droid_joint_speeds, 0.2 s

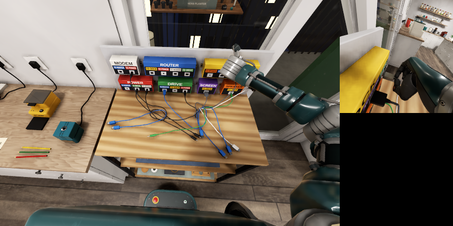R joints 65 47 -76 89 24 -106 137, 618 -354 176, 36 -22 -91, -9 -98 20, 0, tips 14 38 107, 19 52 109, 7 45 62, -10 43 56, -22 42 51. Torso joints 758. Base. Head 3 57. Camera 121 -2 665, 54 3 -84, 5 -100 0

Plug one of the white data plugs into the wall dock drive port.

[0.02, -0.05, 0.01, -0.09, -0.01, 0.01, -0.01, 1.00, 0.000, 0.000, 0.000, 0.000, 0.000, 0.000, 0.000, 0.000, 0.000, 0.000, 0.000, 0.000, 0.000, 0.000, 0.000, 0.000, 0.000, 0.000, 0.00, 0.00, 0.00]
